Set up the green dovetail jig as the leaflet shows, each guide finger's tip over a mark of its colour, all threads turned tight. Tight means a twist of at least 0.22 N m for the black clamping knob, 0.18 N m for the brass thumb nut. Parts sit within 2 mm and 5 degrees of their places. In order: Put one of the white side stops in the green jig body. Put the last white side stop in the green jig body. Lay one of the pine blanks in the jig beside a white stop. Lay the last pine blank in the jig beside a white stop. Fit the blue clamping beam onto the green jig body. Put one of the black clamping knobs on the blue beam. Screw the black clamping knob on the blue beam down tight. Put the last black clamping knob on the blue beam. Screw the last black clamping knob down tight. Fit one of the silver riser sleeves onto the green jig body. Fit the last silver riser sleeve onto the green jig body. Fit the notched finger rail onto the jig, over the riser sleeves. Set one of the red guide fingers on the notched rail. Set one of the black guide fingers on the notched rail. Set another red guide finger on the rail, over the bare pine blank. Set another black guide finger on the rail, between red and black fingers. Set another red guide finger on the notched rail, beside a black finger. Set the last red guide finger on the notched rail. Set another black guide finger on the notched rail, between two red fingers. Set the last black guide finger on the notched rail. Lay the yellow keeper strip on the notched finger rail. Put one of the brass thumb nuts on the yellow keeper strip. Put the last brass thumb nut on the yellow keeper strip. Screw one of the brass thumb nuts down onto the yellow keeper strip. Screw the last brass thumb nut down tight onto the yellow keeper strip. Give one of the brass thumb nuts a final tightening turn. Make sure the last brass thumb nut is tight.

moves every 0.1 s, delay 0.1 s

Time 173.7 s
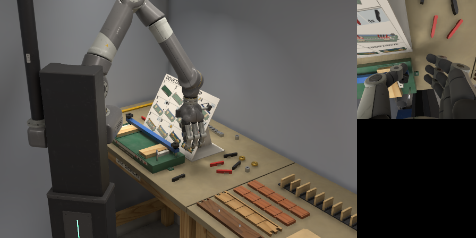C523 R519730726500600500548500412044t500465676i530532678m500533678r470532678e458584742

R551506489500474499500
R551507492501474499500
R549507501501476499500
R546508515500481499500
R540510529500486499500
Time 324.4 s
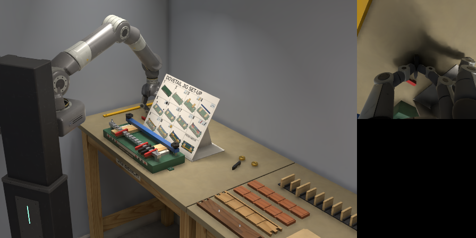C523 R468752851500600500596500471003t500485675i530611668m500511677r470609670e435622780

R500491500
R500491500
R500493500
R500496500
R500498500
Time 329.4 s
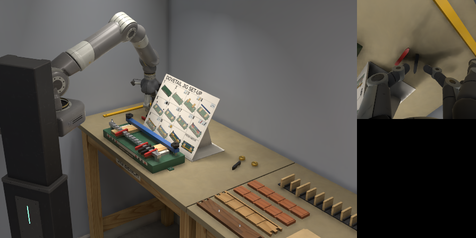C523 R465744852499600506523495597041t500467676i530624657m500532678r470624658e444618769

R489500505492471511500t500486500m500513500
R489500503493471513500
R491500501494472514500
R493501498495473514500
R495501495496474514500
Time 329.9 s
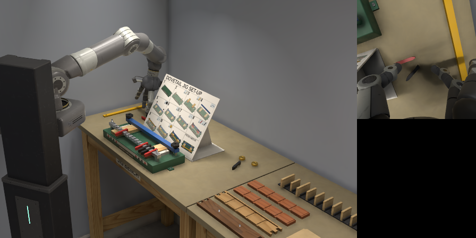C523 R459744853478596486469506595075t500450676i530624657m500548678r470624657e445635776

R497501493497477514500
R501501485498483511500
R504502478499489507500
R505505481
R503509489
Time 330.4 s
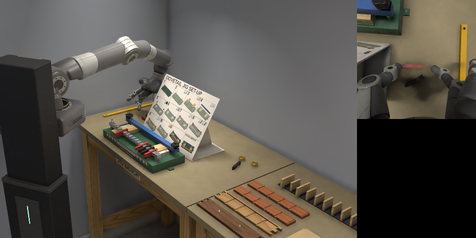C523 R459745845466590474439500579075t500450676i530624657m500548678r470624657e444647780

R500507496499500500500
hold
hold
hold
R501507500
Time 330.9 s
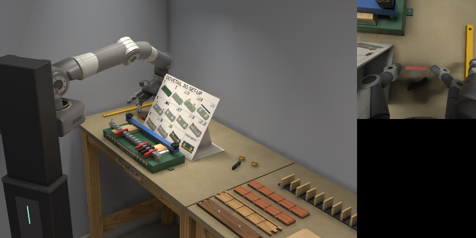C523 R460747843466590473439500579075t500450676i530624657m500548678r470624657e445647779

R502513500
R501513500
R500509500
R499506500
R499505500
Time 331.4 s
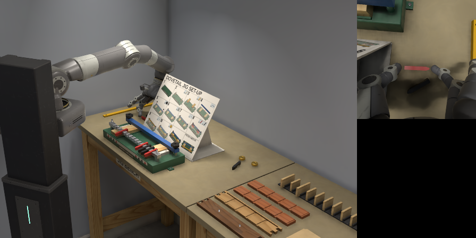C523 R460752843466590473439500579075t500450676i530624657m500548678r470624657e445651780

R499504500500499500500
hold
hold
R500503499500500500500t500505500m500495500
hold
hold
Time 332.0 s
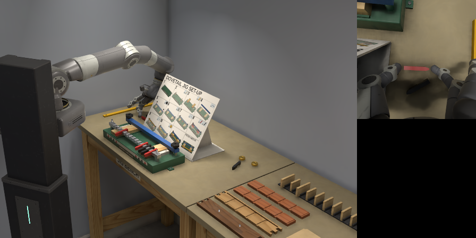C523 R460753843466590473438500579075t500450676i530624657m500548678r470624657e445652780

Rt500505500m500495500
Rt500505500
Rt500505500
Rt500505500
Rt500510499i500497503m500486498r500497502
R499503500t500520496i500493506m500470493r500493506
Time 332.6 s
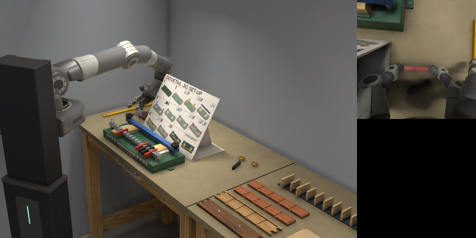C523 R460753843466590473438500579067t500453676i530624657m500543678r470624657e445652780

Rt500523495i500493506m500468491r500492506
R499501500t500517497i500492506m500478495r500492506
R500498500t500513498i500492506m500484497r500492506
R500494500t500510499i500492506m500488498r500492505
R500491500t500508499i500492505m500490498r500492505
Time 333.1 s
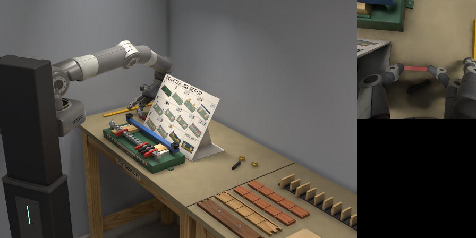C523 R460753843466590473438500578060t500455675i530614665m500539677r470614665e445651780

R500490500t500507500i500492505m500491499r500492505
R500490500t500506500i500492505m500492499r500492505
R500491499i500492505r500492505
R500494499t500506499m500492499r500492504
R500497500m500493499r500494503
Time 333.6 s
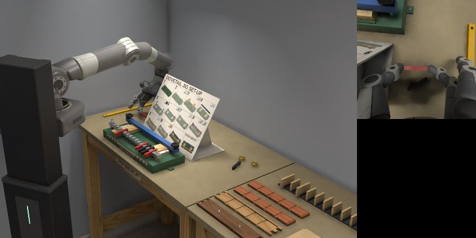C523 R460748843466590473438500578061t500455676i530602673m500540678r470601673e445647779

Ri500499500
Rt500505499r500498501
R500499500i500499500
Ri500497501r500499500
R499500501
R498500501500499500500i500497501
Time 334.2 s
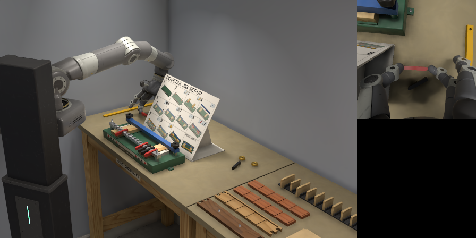C523 R460747843466590473438500578062t500455676i530598675m500540678r470595676e445647779

R491494505502494501500
R482488510504487501500e497489500
R471484512506479501500e494481502
R466482510507474500500
R469480497505476496500
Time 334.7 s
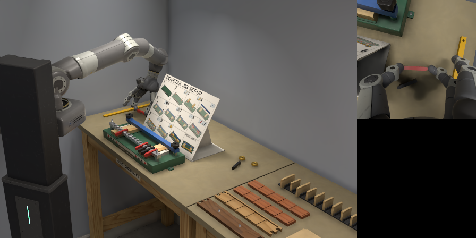C523 R452742847470591472424495565062t500455676i530595676m500540678r470595676e443642780

R475479481502480492500
R480478469501484490500
R483478462499486489500
R484480458497485489500
R484483456497483491500e487459480
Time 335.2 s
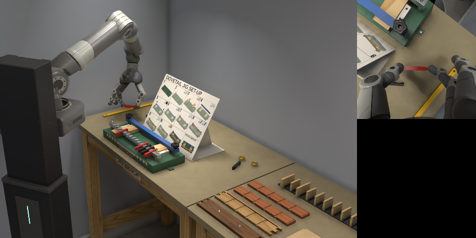C523 R439731836496595469405506531062t500455676i530595676m500540678r470595676e438614772

R484488454496479495500
R485492452495475499500
R486496453494473503500
R486499453492471505500
R487501455492472505500e497485484
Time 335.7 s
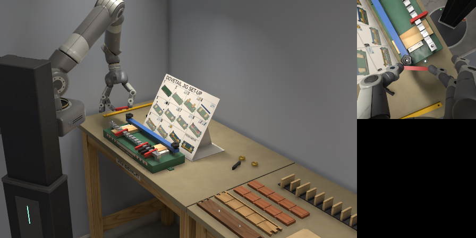C523 R432725810517593467402514487062t500455676i530595676m500540678r470595676e432595761

R488503459493474505500
R490506466493479505500
R492509474494484504500
R495511484496490502500
R498511491498496501500
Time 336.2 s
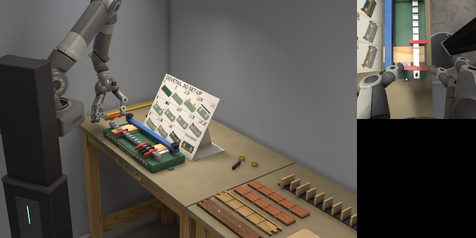C523 R426727789525590466417502444062t500455676i530595676m500540678r470595676e430589754

R499510497
R499509500500500500500
R500507500
R500503500500500500500
hold
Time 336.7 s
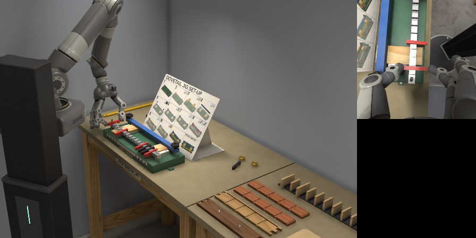C523 R425733787526590465420500440062t500455676i530595676m500540678r470595676e432591757

hold
R501502500
R501504500501500501500
R501504500
R500504500
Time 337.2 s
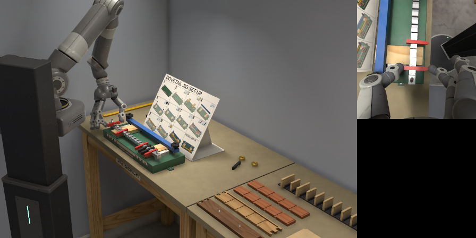C523 R425734787525590466420500440062t500455676i530595676m500540678r470595676e432592757

R500506500
R500507500
R500507500
R500507500e504507503
Rm500491498e504505502
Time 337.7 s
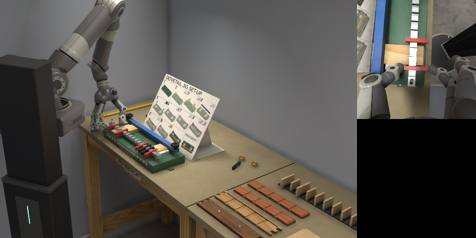C523 R425738787525590466420500440062t500455676i530595676m500540678r470595676e433594759

hold
Rt500506499m500490498
hold
Rm500489498
hold
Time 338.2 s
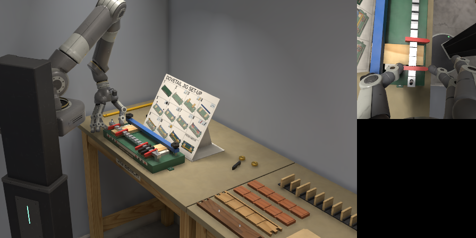C523 R425738787525590466420500440061t500456675i530595676m500540677r470595676e434595759

hold
hold
hold
hold
hold
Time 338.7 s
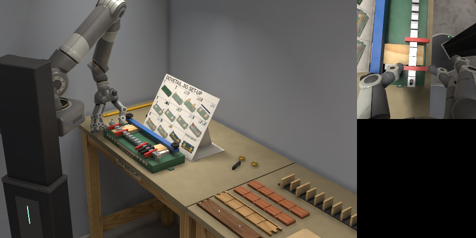C523 R425738787525590466420500440061t500456675i530595676m500540677r470595676e434595759

hold
hold
hold
hold
hold
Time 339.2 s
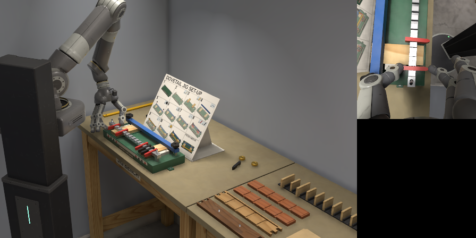C523 R425738787525590466420500440061t500456675i530595676m500540677r470595676e434595759

Rm500491499
Rt500503500m500496500
Rt500499500m500501500
Rt500498500m500501500
Rt500497500m500502500
Rt500496500m500503500
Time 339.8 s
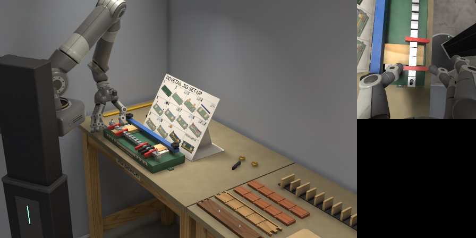C523 R425738787525590466420500440064t500454675i530595676m500542678r470595676e434595759

Rt500495500i500511494m500507500r500511494
Ri500517491m500505500r500520489
Rt500498500i500517490r500520488
Ri500515490r500517488
Ri500513490r500511491
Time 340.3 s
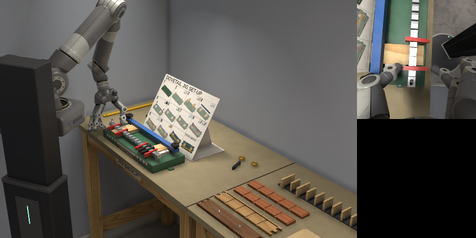C523 R425738787525590466420500440075t500450675i530609668m500548678r470612667e434595759

R499494502501502499500i500510492r500508494
R499486505502505498500i500507495
R496486515505515495500r500502499
R492492528509527492500
R489498537512535490500
